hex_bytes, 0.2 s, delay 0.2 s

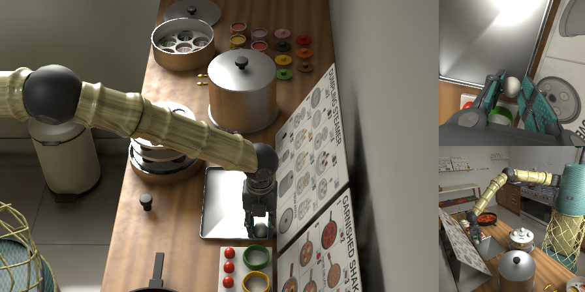R 36 1317 1065, 0 100 1, 99 0 -11, 35. Camera 1348, -3 70 72, 100 5 0

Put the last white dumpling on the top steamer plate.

7FF809789800800800B3B
